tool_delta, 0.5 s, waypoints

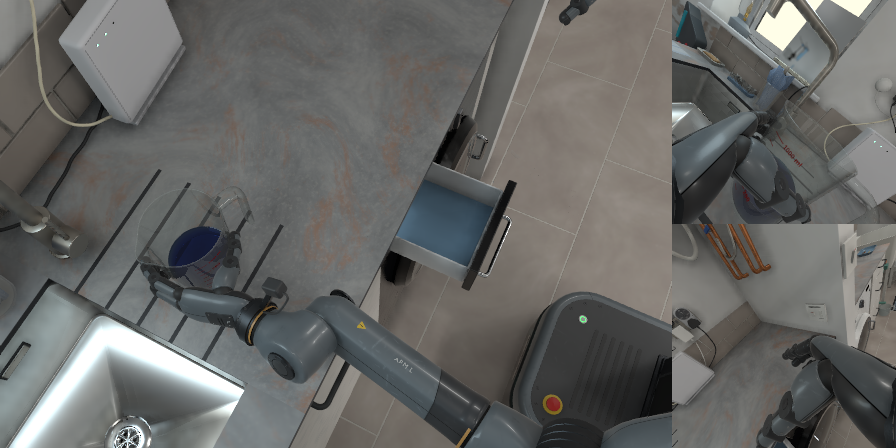R 271 637 618, -83 54 -13, 0 23 97, 96, tips 17 -13 122, 29 106 124, 6 107 125, -18 107 121. L -247 803 312, -29 26 92, 95 0 30, 96, tips 17 11 122, 30 -117 115, 6 -110 124, -18 -109 121. Camera 1799, -5 92 40, 100 5 0

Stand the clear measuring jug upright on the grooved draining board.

R500500499500500500500 L495501501500500500497t502470502i507512504m497523502r496507502
